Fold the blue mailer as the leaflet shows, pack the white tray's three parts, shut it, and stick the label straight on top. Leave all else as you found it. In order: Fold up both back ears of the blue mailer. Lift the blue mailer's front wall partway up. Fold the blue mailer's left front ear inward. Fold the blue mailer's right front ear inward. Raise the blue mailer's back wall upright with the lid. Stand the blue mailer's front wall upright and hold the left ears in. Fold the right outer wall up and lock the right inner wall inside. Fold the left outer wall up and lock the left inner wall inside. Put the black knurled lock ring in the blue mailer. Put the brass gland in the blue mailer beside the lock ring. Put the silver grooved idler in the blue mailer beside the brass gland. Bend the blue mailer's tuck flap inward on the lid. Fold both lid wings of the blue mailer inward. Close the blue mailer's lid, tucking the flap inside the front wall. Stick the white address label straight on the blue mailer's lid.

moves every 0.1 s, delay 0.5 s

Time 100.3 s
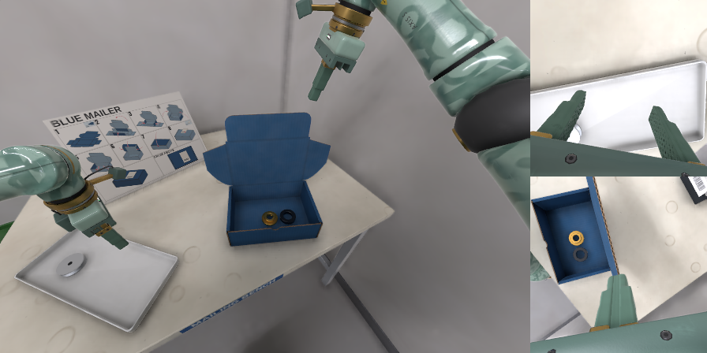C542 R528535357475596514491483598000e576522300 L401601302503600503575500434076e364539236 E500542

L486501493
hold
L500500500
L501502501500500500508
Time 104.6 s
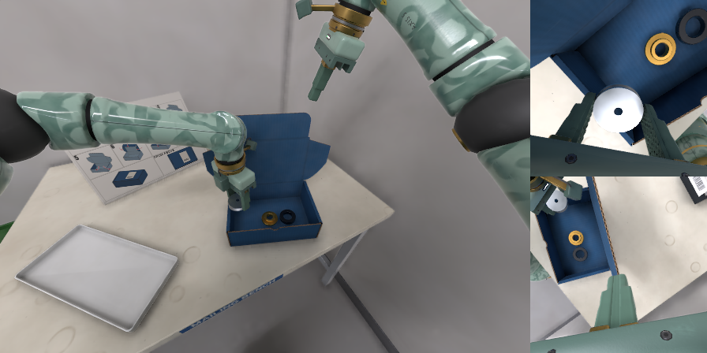C542 R528535358475596514491483598000e575522300 L486599329502600503572500431054e421525298 E500542

L499510500
L499503500
hold
hold
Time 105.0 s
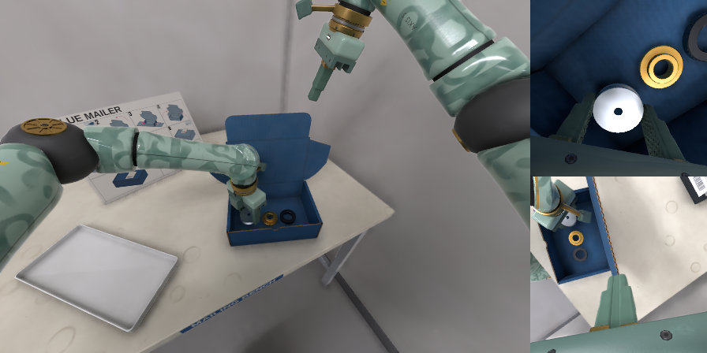C542 R528535357475596514491483598000e576522299 L488618330503600503573500431054e425538300 E500542

hold
R487504501498500498500 L500481499501502499500
R474508503496500497500 L502465498502504499463
R466509503495500496500 L505468494505511499500
R468509502496500496500 L509483490508518499500
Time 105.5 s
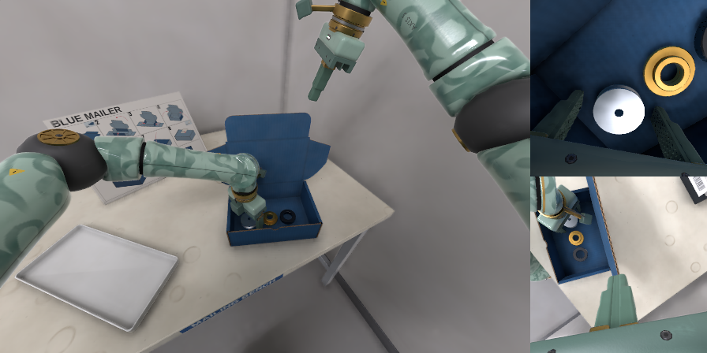C542 R528535357475596514491483598000e576522300 L488621330503600504573500431081e425539300 E500542

R475510500497500496500 L512491488509522499500
R482510497498500497500 L513494488510523498500
R491509492 L513495488510523498500
R498509489 L512496488509522498500e496499499
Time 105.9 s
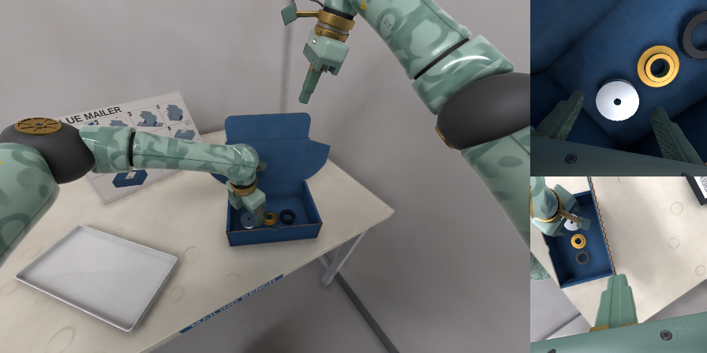C542 R519538359478597509491489599000e565520300 L489611329505600507567502426049e423533299 E500542

R502510485 L508497492506514499500e499499500
R502513481499500500500 L503498497
R503519478
R503526477
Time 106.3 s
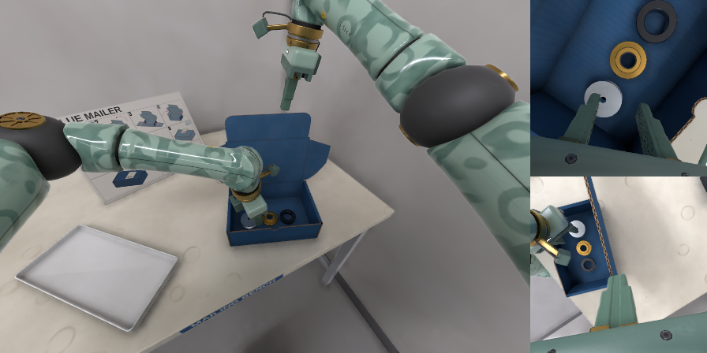C542 R511543357483598505490493599000e557521300 L494608324511597519540513409044e421533299 E500542

R503533478
R502533481e521527500
R502527481e517524499
R502526483e513522499
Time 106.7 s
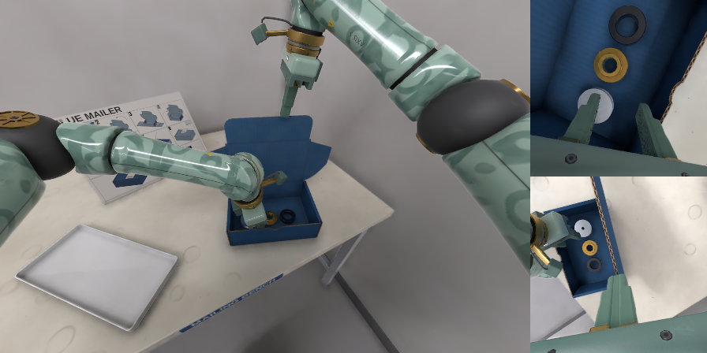C541 R512544350482598507490491599000e567524302 L496606323515596523528519406044e420532299 E500542

R501528489e510522499
R501522495e505517499
R500493499e499494500
R499460501e493468500
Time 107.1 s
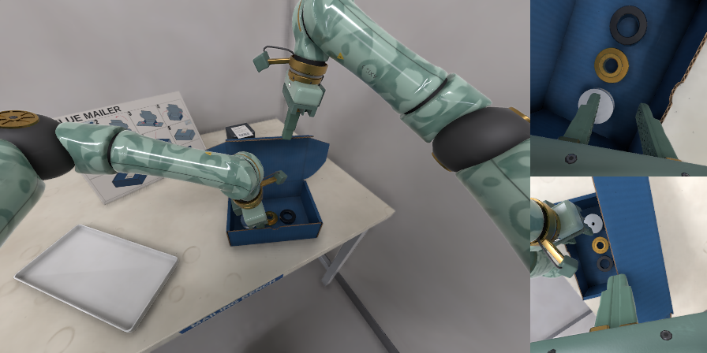C542 R513555340482598506490493599000e576534301 L496607322515596523528518406044e420532298 E500542

R503445501e493457498
R512449502 L499496500500501500500
R535469504 L493479504499506500500
R557489506e539491487 L484461508499511499500
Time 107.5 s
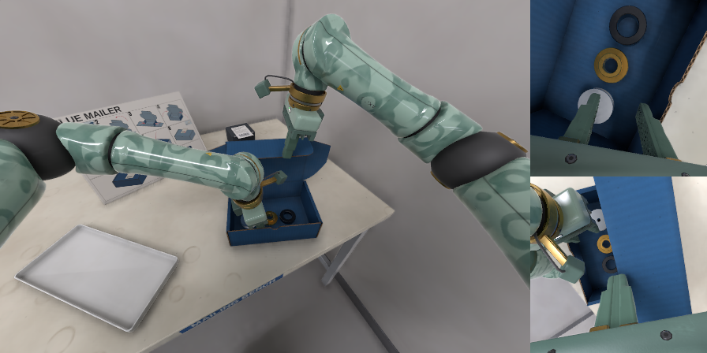C542 R513561337482598505490493599000e579538301 L496607322515596523528518406044e420532298 E500542

R568501507e547501484 L467460507498511499500
R567507509500500500540e544503482 L450468504497507499500
R556521515499500500540e532513487 L439477501496503499500
R546535522498500501540 L435482501495502500500
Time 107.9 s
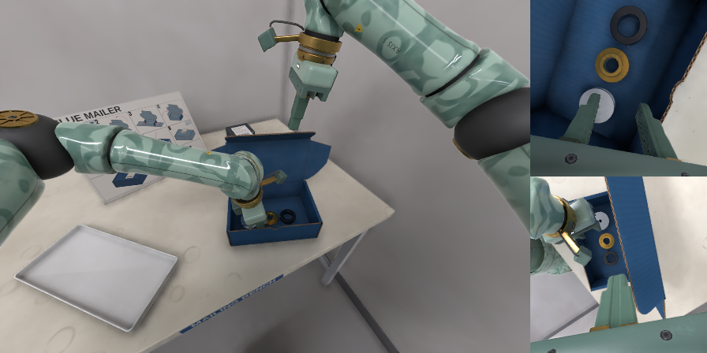C542 R520542339483598505490493599000e581523299 L495603323515596522525518405044e419531298 E500542

R536547527497500502511 L437483506494501500500
R527553528497499501500 L443482515494501500500
R512553527497499500500 L459480529495501500500
R498548523497500500500 L476479541495501500500
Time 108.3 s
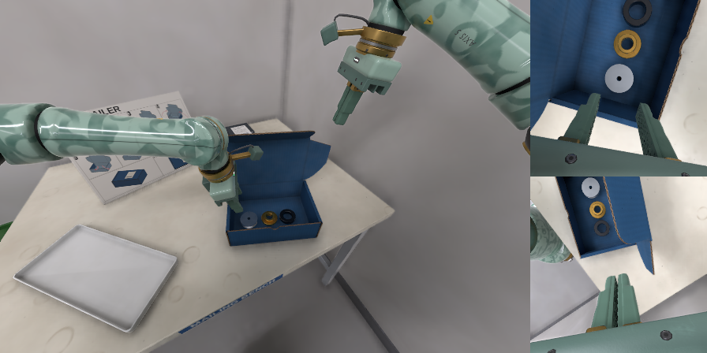C542 R546545344482598505490493599033e598525292 L476589325519597517514514402044e400526288 E500542

R495530514498500500500 L486479548495500500500
R497511505 L490480546495500500500
L494487528
L498495510
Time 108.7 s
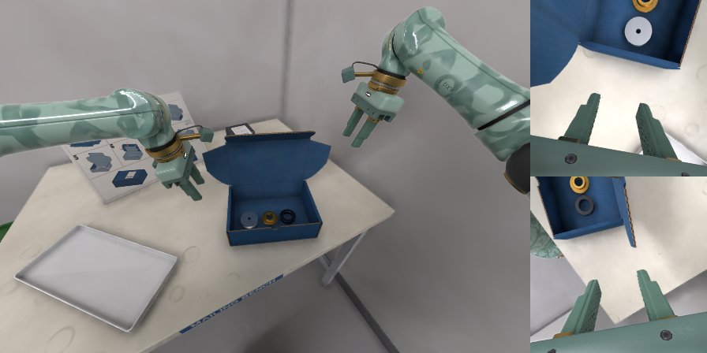C542 R558566355480598500489498599044e597539294 L453581331520597509512507401044e388526279 E500542

hold
hold
hold
hold
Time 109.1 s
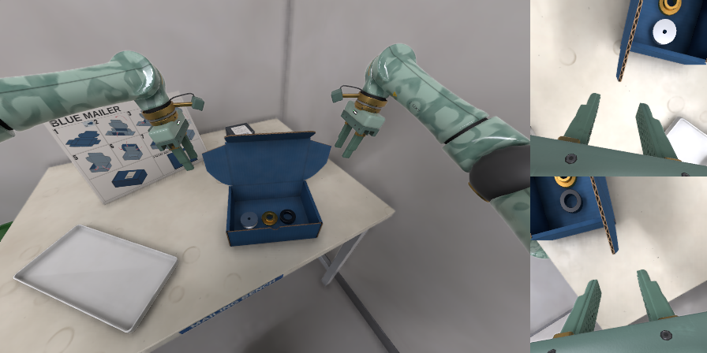C542 R557574359479598498489500599044e593542296 L449573348521598502511500401044e397524286 E500542

L500499500
R500498499
hold
R500499500
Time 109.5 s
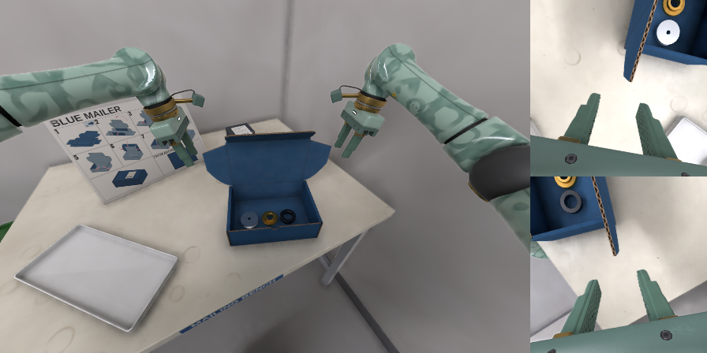C542 R557574359480598498489500599044e593543296 L449573349521598503512500401044e398524287 E500542

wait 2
R487500496500501500500 L514500495
R474501493 L527500491500499500500
R469501494500501499500 L532500493e515494508
R473500496500501500460 L529500499500499500460e518494509
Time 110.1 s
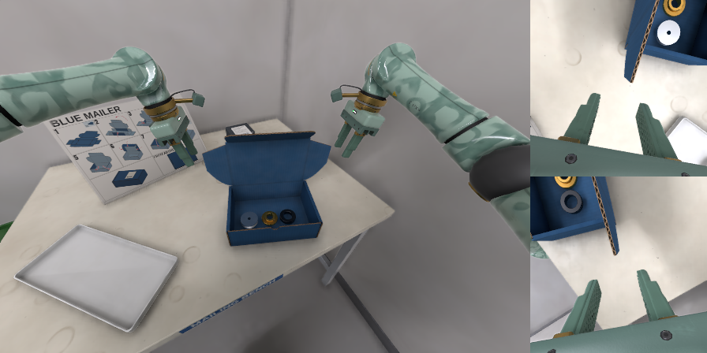C542 R557574359480598498489500599044e593542296 L449573349521598503512500401044e398524287 E500542

R483499498500501500460 L518499501500500500460
R494500499500500500460 L507499500500500500460
R499499499500500500485 L501499499500500500488
R500499497500503500500 L500499498500497500500
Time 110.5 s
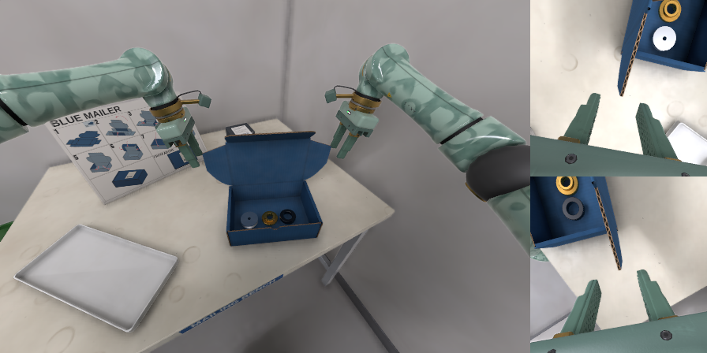C542 R550574357480598498490500600044e591543297 L456574347521598503513500401044e401523289 E500542

R499499492500517500500 L503499492500482500500
R497499486500533500500 L505499486500466500500
R495499482500542500500e523500489 L509499483500459500500
R492499481500543500500 L511499483500457500500
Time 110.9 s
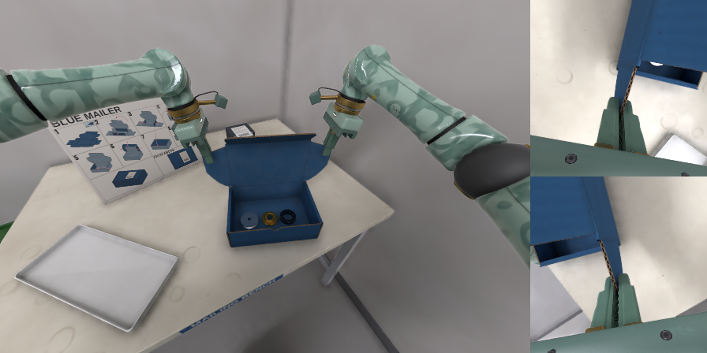C542 R544574357480598498491500600002e589543298 L462574347520598503513500401002e405522290 E500542

R489499483500543500500 L513499485500456500500
R487499484500543500500 L515499487500457500500e518472498
R485498486500543500500 L517499490499457500500
R484498489500543500500 L518499492499457500500
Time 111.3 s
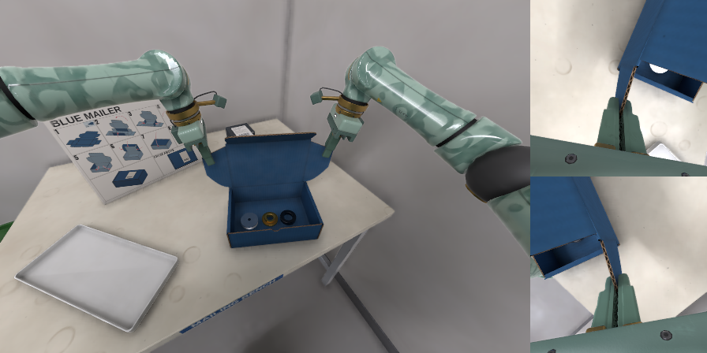C542 R543575352481598507531499595002e596543295 L464574343518598511551501414002e402517287 E500542

R482499492500543500500 L519499495500457501500
R482500492502540501500 L518500496502459501500
R486504487510530501500 L515504490509469501500
R490510481518519498500 L512509482516480505500e531475493
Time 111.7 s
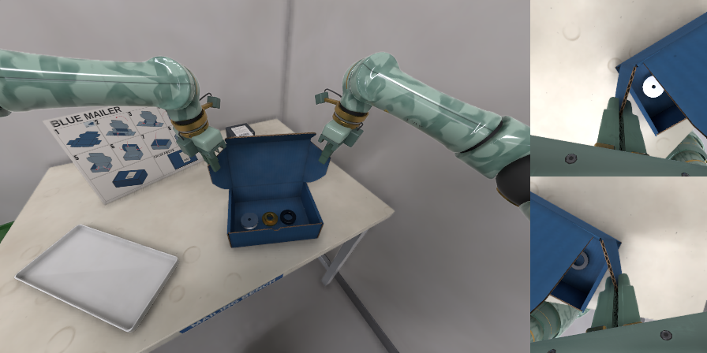C542 R539575346487598516577499564002e600538293 L469574338510598519589500454002e407507286 E500542

R492515477523508497500e510508495 L511515478521490507500e531480495
R493519476524502496500 L509518477522496509500e538484498
R495522477524499494500 L506521479522500511500e542494506
R497524479523498492500 L504523481521502513500e545507515
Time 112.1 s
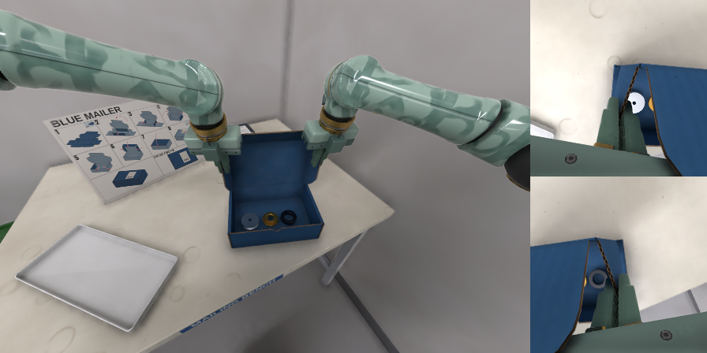C542 R534575343494597523599504510004e599533293 L475574337501597525599496511004e417497285 E500542

R499525482521494490500 L502524483520506515500e552512517
R501524485519492488500 L501523486518508516500e542527523
R501516490510495489500 L502515492510505513500e524527519
hold
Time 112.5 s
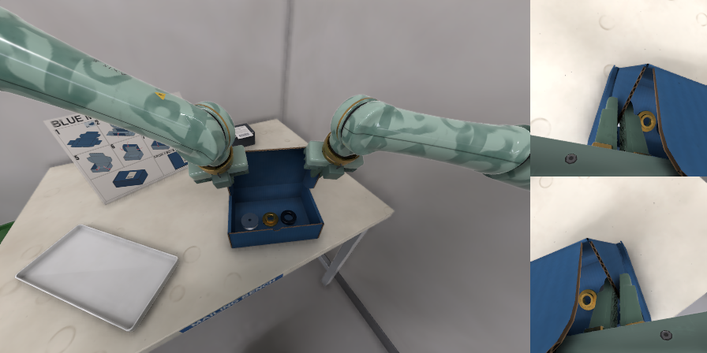C542 R534580335491582556600509502005e609541287 L477579328496583556597490520005e424492283 E500542

L502503501498499506500
R498504500497503495500
hold
hold
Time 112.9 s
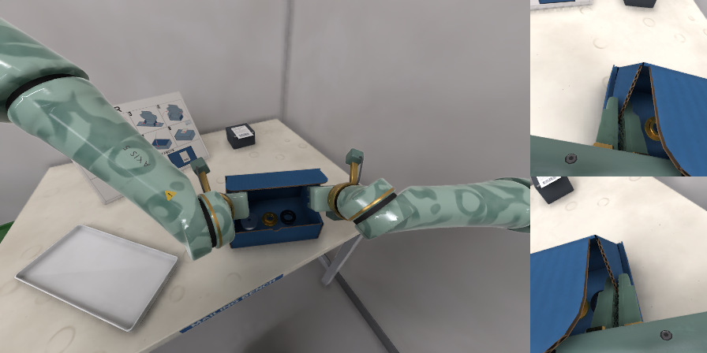C542 R535588328488559580599501515003e614550282 L477588321495560580600497508003e434501291 E500542

R499504500497503495531
hold
hold
hold
R498504499497502495500
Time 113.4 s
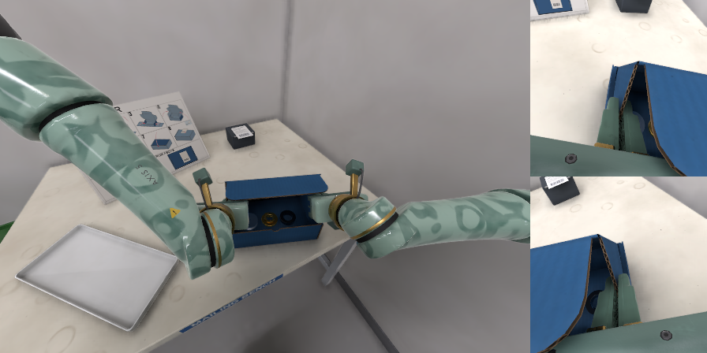C542 R535588328487558581599500516002e614550282 L477588321494559581600500507003e434502292 E500542

R501513488488503495500
R508522476478504494500
R526518478476502490500
R543508488479497487527
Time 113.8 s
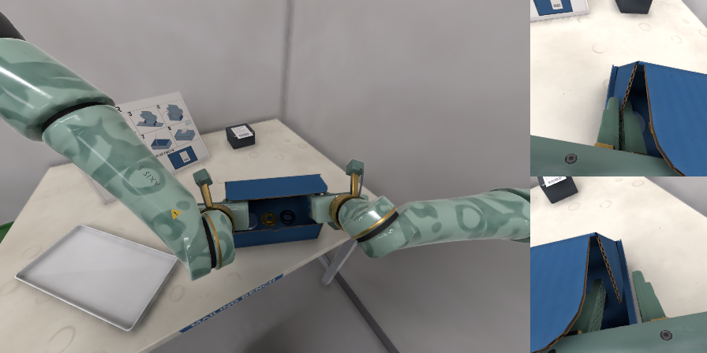C542 R535589328488559580599500515033e614550282 L477588321494558581600500508003e435502292 E500542

R541488500481486486500
R526472504481474486500
R506458508481463487500
R493452510482457488500
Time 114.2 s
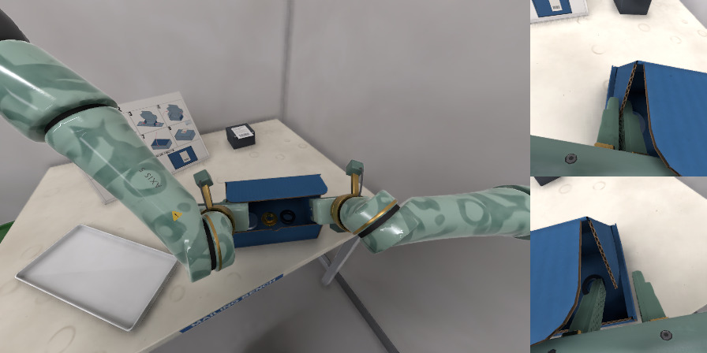C542 R538594321491575566599500513033e616547281 L477588321494558581600501507003e437502292 E500542

R485450511482455489500
R480452510483455490500
R466461506487458493500
R452472503491462496500
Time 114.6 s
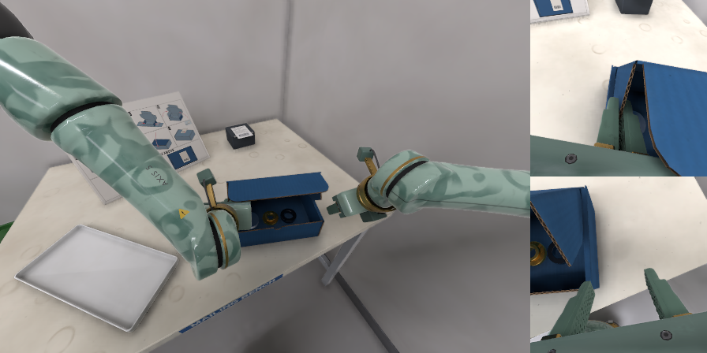C542 R551585321493592538587487548060e622537274 L478588322492558581600501508003e437502292 E500542

R442484500495469499500
R438493498497475502500
R440500497498480503500
R446506497499484503500
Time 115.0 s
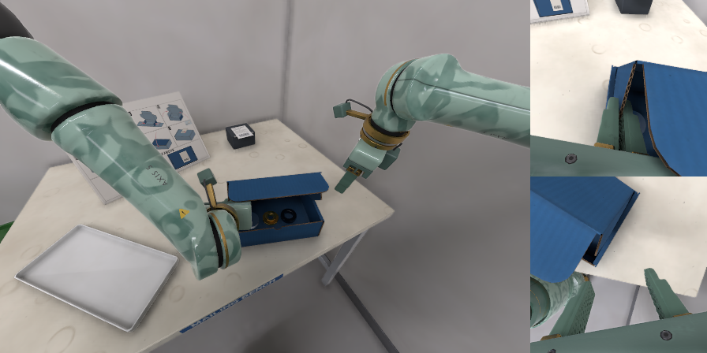C542 R545567325491599513545493589060e609525285 L478588321492558581600501508003e437502292 E500542

R459513498500491502500
R472517498
R486513499501500501500
hold
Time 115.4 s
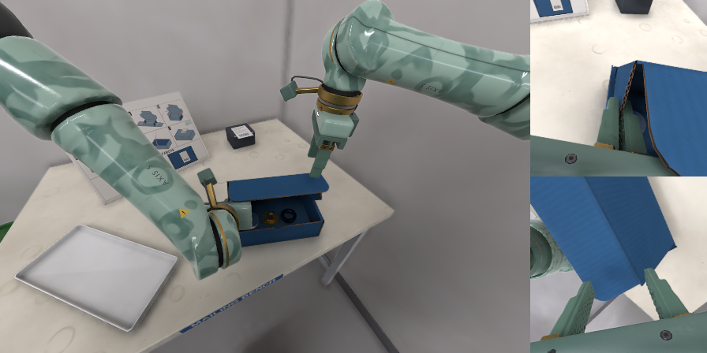C542 R520561325489599501502500600060e588523296 L478588321492558581600502508003e437502292 E500542

R500501500
hold
hold
hold
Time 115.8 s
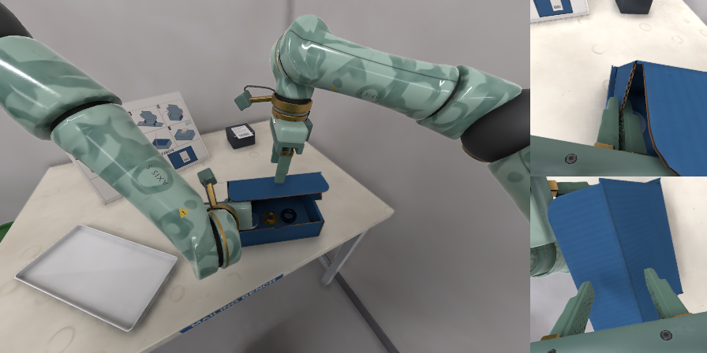C542 R505566324488599498490501600060e578526300 L478588321492558581600501508003e437501292 E500542

hold
R500500500
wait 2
R500500500 L500500500500500500500e500500501
Le501500500
Le500499501
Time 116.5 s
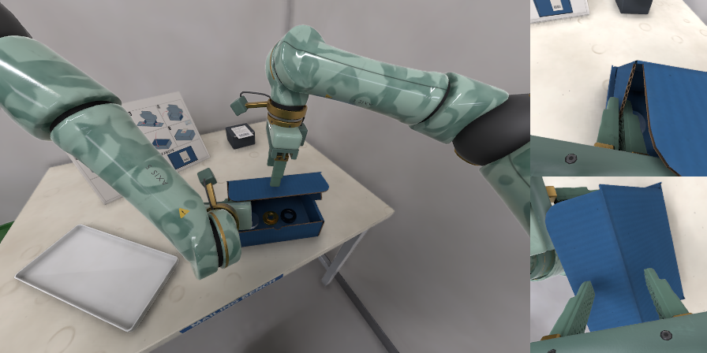C542 R504567324487599499491500600060e578527300 L478588321493558581600501508003e437501292 E500542

Le500499501
R501501499 L500500499500500501530
R502505498501498500500 Le501499500
R503507497501497500500 L501504495495498501500e505498499
R505508496502497501500 L505514480486494500500e503504503
R505507496502497501500 L501519468479493499500e489510505
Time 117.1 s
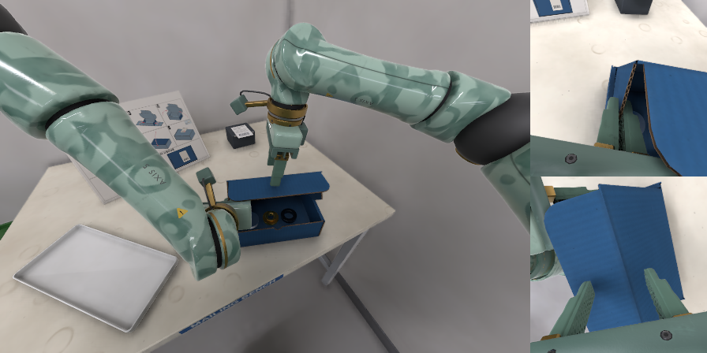C542 R505566324487599499491500600060e578526300 L478587321493558581600501508003e437501291 E500542

L481515469478496500500e464507500
L463506480478503502467
L457501495478513504500
L465500511480522503500
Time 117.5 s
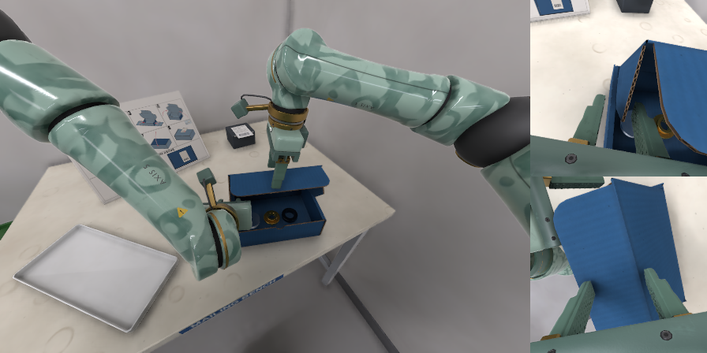C542 R505568323487599500488499599060e581529300 L478589320491562578599502510033e437503292 E500542

L479500527483530501500
L491500538486534500500e451538484
L496501544488537499500e467548493
L497502545489539497500e482549500
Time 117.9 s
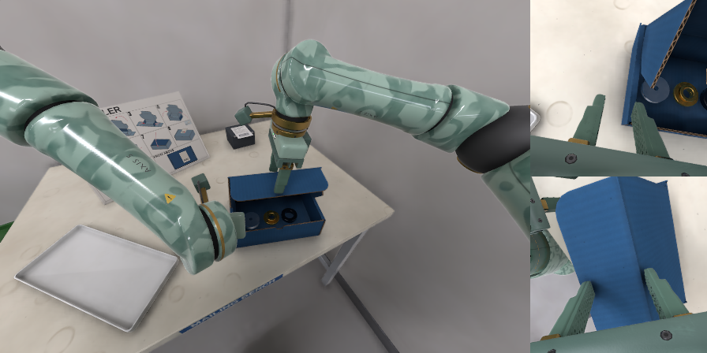C542 R506570323486599501486497599060e581530300 L467594310490585551600508506001e414507289 E500542

L502503547494541494500
L509506548500543490500
L518508548506542486500
L524510546510540483500
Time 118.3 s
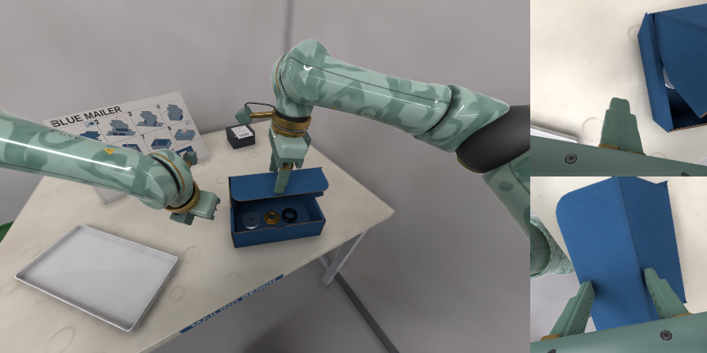C542 R506570323486599501486497599060e581530300 L461594322507594534594506465000e392521282 E500542

L534511538510532484500
L543511528509523487500
L551510517506513493500
L554509508e541507517
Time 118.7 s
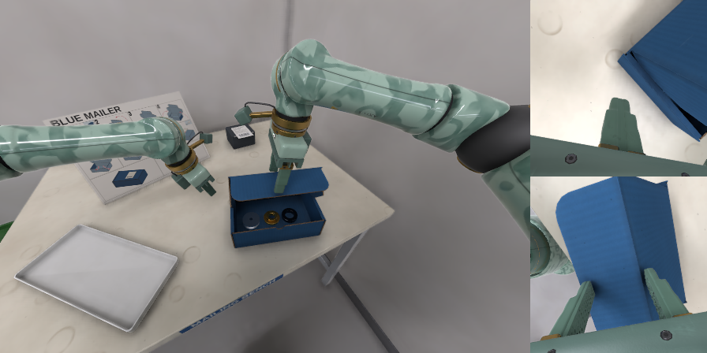C542 R506570322486599501486497599060e581530300 L463596342532593516558494419000e393537285 E500542

L554507501e538502514
L551506498e535502511
L542506492501501500500e525502507
R500501499 L530504488
